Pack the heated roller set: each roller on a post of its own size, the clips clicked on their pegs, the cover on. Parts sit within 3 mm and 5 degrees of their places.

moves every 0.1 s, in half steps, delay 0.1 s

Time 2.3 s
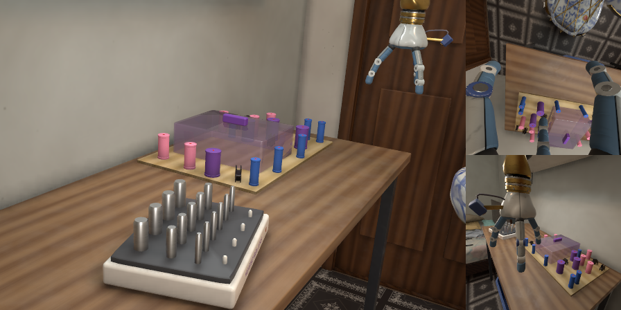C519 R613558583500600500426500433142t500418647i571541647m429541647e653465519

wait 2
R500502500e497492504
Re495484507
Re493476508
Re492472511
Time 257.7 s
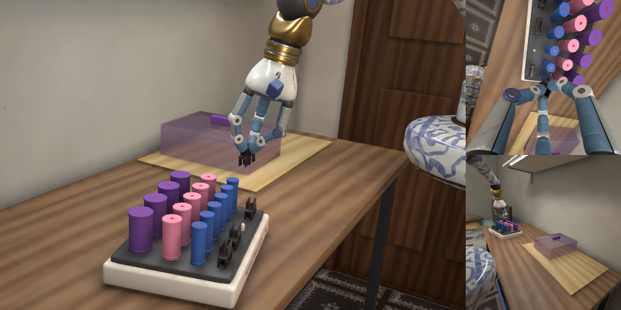C519 R511570461477597496418482554012t500496644i515508646m482509646e595484499

R499576457501474506500t499504498
R498562476500480504500t499504498
R500544484497486504500t499504498
R500522491499492503500t499504498
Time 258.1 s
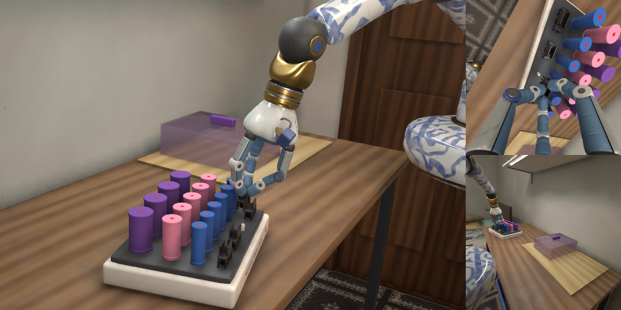C519 R511585450474596493410479539012t500496645i515508646m482509646e592494494

R499506498t499504498
Rt499504498
Rt499504498m512496495
Rt499504498
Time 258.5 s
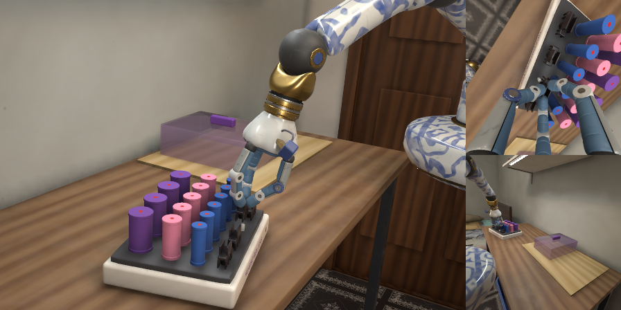C519 R511588449473596492409478535012t500496645i515508646m482509646e592495493

Rt499504498
Rt499503498
Rt499503498
Rt499503498
R503504501498498501500
R504508500497498502500
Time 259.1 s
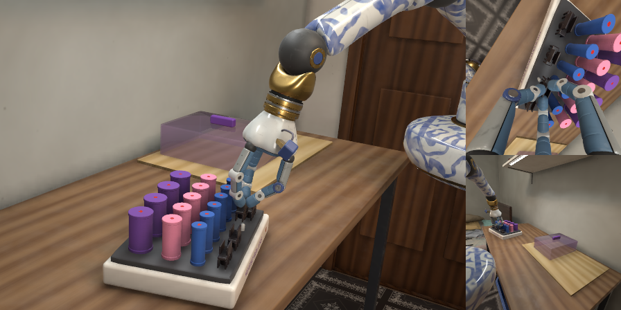C519 R511588449473596492409478535012t500496644i515508646m483509646e592495493

R503510501t499503499
R500510500497500499500t499503499
R501512502497500499500
R501512502t499502499i493499497m509497496
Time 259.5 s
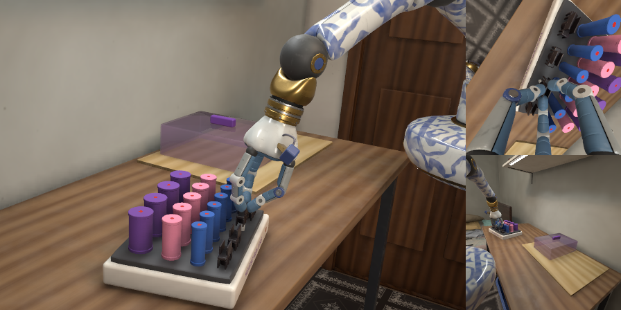C519 R511590449473596490409478535012t500495645i516508646m483509646e591495494

R502512499t499501499
R500512500t499501499
R500512500t499501499
R501512502t499501499i495500498m507497497
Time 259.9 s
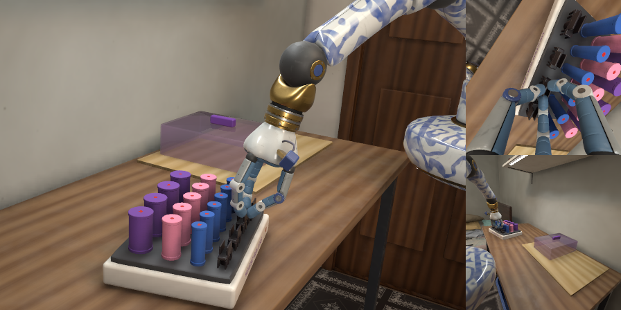C519 R511593449473596489409478535011t500495645i515507645m484509645e591496494

R500514500t499502499i494500498
R500516500t499502500i495500499
R500520500t499501500i496501500m506497497
R498524501t499501500
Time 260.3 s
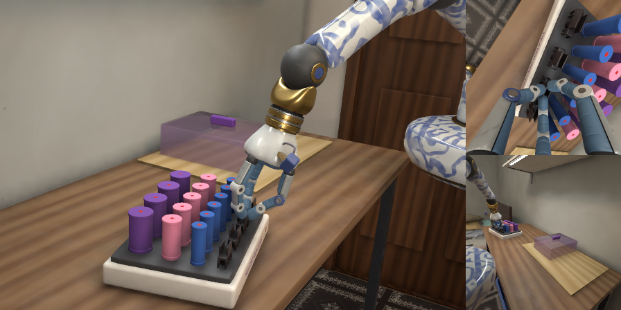C519 R512593449472595489409478535011t500495645i515507644m483509645e591496494

R498528501t500502499i496499499m505498498
R497502499500500500500i496499500
R497500499502500499500
R497502499
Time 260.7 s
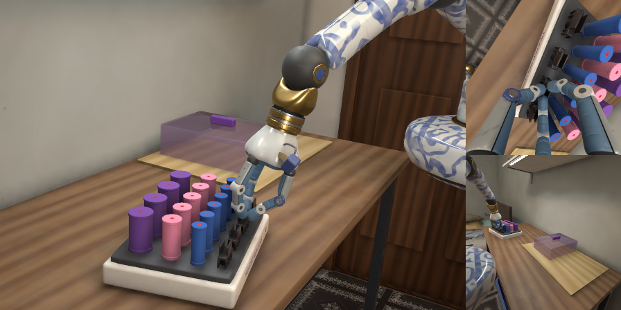C519 R511593449471595489409477536011t500495645i514507644m482509645e591496494

hold
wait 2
R500500500501500497500
R500496500
hold
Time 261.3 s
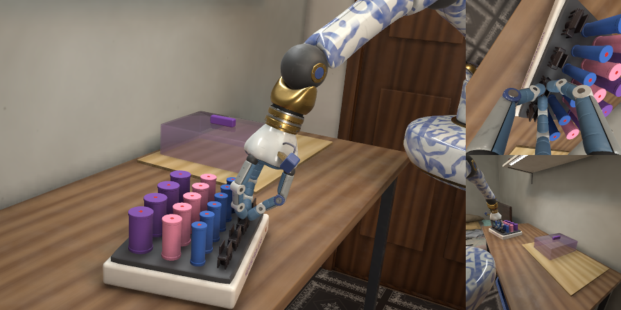C519 R512593449472595489409478535011t500495645i514507644m482509645e591496494

Ri497499499m506498498
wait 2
Rt500501499i498500499m503499499
R498496501t500501500i500501500m500500499
Rt500499500i501501500m499501500
R500496500t500498500i502501500m499501500
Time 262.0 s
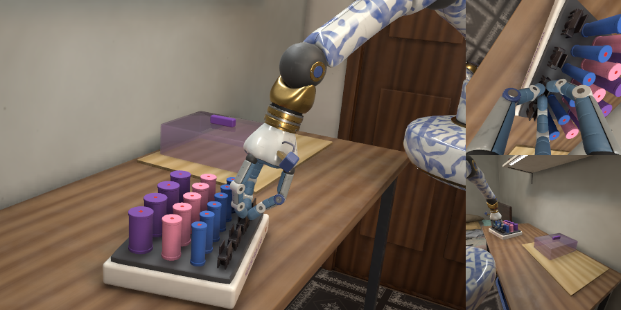C519 R511593449473596489409478535012t500494646i514506644m481509646e591496494

R500494500t500498499i503502500m498502500
R500494500t500497500m498502500
R500486500t500487500i509506501m492506500
R501474502502498499500t500479501i513509502m488508501
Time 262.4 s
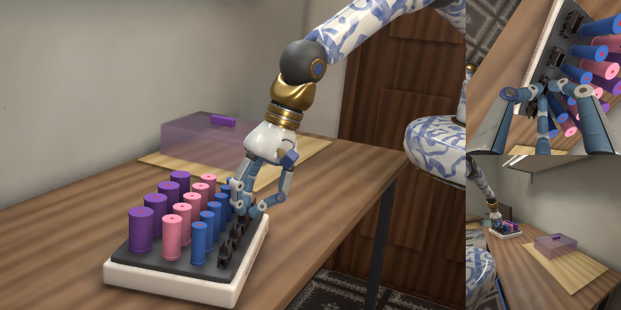C519 R511592449473596489409478535018t500491645i516508644m479510646e591495494

R501456506504488500500t500478501i515510502m486509501
R500442512508480498500t500485501m491506501
R497440531510474497500i505503501m497503500
R494444554510472497500i500500501m501500500
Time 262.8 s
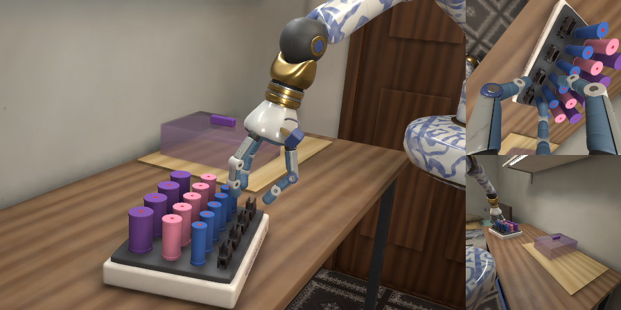C519 R511582450475596490406478525055t500468647i531518646m466519647e592492496

R490456579510472497500t500499500i498499500m503499500
R490468595509474495500m504498500
R488482605509474495500
R488492608509474495500
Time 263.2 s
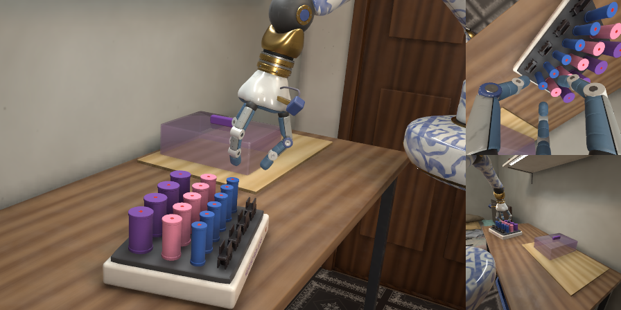C519 R510574467478597492402479505053t500466647i530517647m469518647e591483506

R489496607509472495500
R487498606509472495500
R488500608509474495500
R489500607507474496500
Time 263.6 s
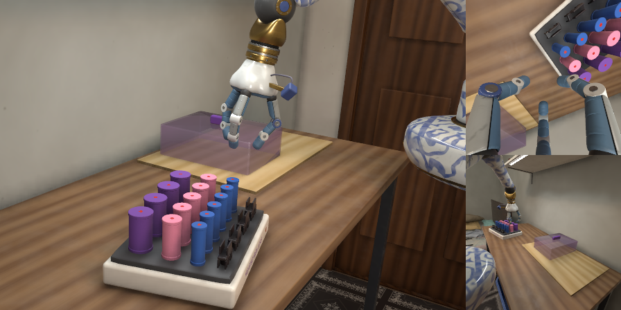C519 R508573487482598493403481486052t500466647i529517647m470517647e589478518

R489498607507472496500
R489500607506472494500
R487500606508472493500
R488500605507472496500
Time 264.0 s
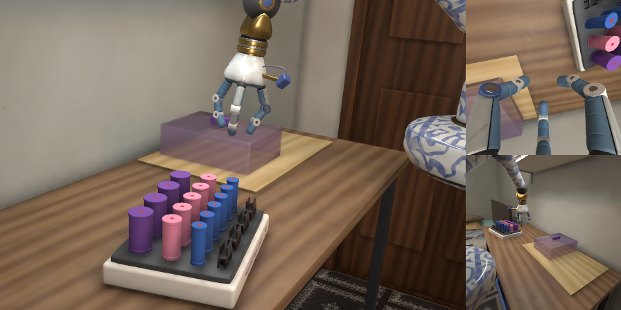C519 R505573512487599494408485464052t500466647i529517647m470517647e587477531

R489500607507472496500
R489500607506474494500
R487500606506474494500
R488500605506472494500
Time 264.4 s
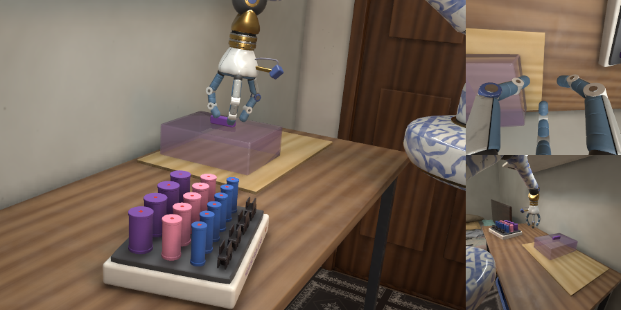C519 R503573534491600496417490446052t500466647i529517647m470517647e584479542

R488502605504472495500
R488506605504472495500
R489512607504472495500
R489518603504472495500
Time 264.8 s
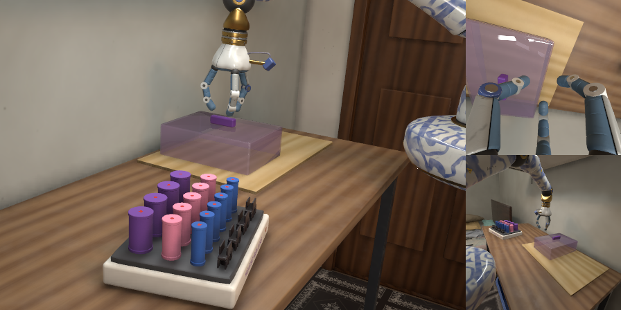C519 R500574556495600497429495429052t500466647i529517647m470517647e582485553

R490524593504472495500
R491530581504474495500
R494528559504478495500
R496524537503484498500
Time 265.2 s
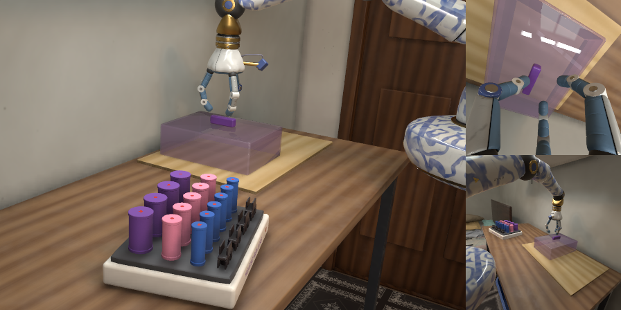C519 R499579575499600499445498417052t500466647i529517647m470517647e578495562

R498514517502492499500
hold
hold
hold
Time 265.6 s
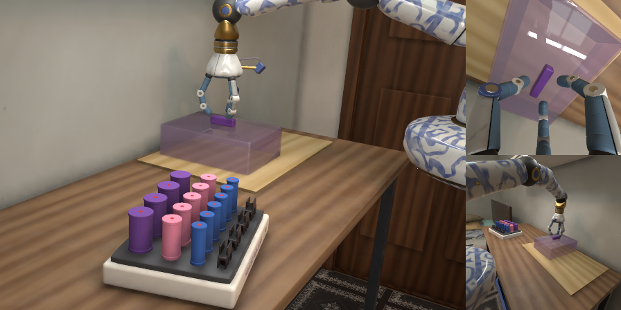C519 R498582578500600500449500414052t500466647i529517647m470517647e576500564

hold
R498514501500498500500t500503500i498499500m503498500
R497526499500496500500t500509500i493496500m507496500
R499530498t500512500i490494500m511494500
R500522500t500512500i490494500m511494500
